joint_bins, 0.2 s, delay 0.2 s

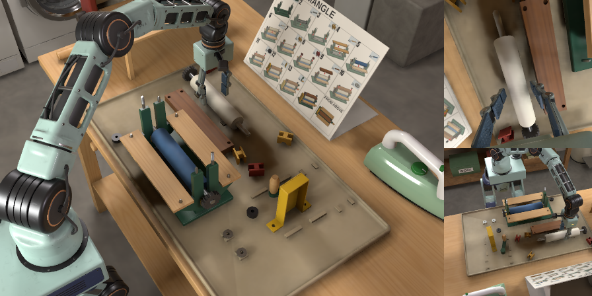R joints -37 57 -25 61 23 66 103, 617 266 57, 0 0 -100, -100 1 0, 64. Torso joints 368. Base. Camera -9 -695 1112, 37 55 -75, 83 -56 0

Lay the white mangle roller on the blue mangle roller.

128 129 128 127 128 128 128 119 128 128 128 128
